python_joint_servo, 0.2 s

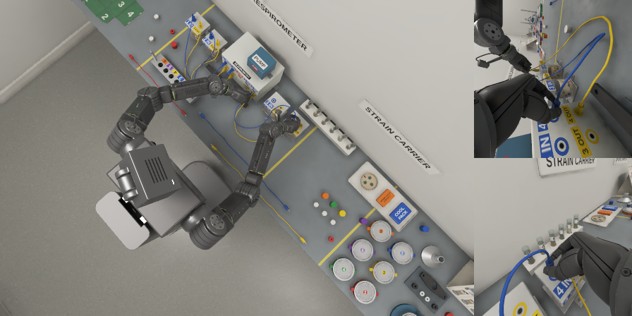R joints 31 4 -33 71 -24 -60 120, 678 -101 154, 64 36 -68, 45 -89 -4, 3, tips 13 28 105, 13 51 106, 5 37 55, -9 35 49, -18 34 45. L joints 30 34 -44 79 81 -34 -99, 595 141 114, 68 -7 -73, 3 100 -7, 2, tips 12 -30 103, 13 -52 105, 6 -38 53, -8 -36 47, -18 -35 43. Torso joints 859. Base. Camera 219 -192 1428, 9 10 -99, 73 -68 0
right.servo_j([0.550, 0.073, -0.574, 1.231, -0.426, -1.042, 2.094])
right.gripper.move(0.003)
right.move_thumb(0.013, 0.028, 0.105)
right.move_index(0.013, 0.051, 0.106)
right.move_middle(0.005, 0.037, 0.055)
right.move_ring(-0.009, 0.035, 0.049)
right.move_little(-0.018, 0.034, 0.045)
left.servo_j([0.524, 0.593, -0.768, 1.384, 1.416, -0.598, -1.736])
left.gripper.move(0.002)
left.move_thumb(0.012, -0.030, 0.103)
left.move_index(0.013, -0.052, 0.105)
left.move_middle(0.006, -0.038, 0.053)
left.move_ring(-0.008, -0.036, 0.047)
left.move_little(-0.018, -0.035, 0.043)
torso.move(0.859)
base.move(0.000, 0.000, 0.000)

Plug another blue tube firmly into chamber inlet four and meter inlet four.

right.servo_j([0.549, 0.075, -0.572, 1.236, -0.423, -1.044, 2.091])
right.gripper.move(0.000)
right.move_thumb(0.013, 0.035, 0.103)
right.move_index(0.014, 0.043, 0.103)
right.move_middle(0.005, 0.037, 0.056)
right.move_ring(-0.009, 0.036, 0.048)
left.servo_j([0.524, 0.594, -0.770, 1.393, 1.406, -0.597, -1.722])
left.gripper.move(0.000)
left.move_thumb(0.013, -0.038, 0.100)
left.move_index(0.014, -0.043, 0.102)
left.move_middle(0.005, -0.038, 0.053)
left.move_ring(-0.008, -0.035, 0.048)
left.move_little(-0.018, -0.035, 0.044)
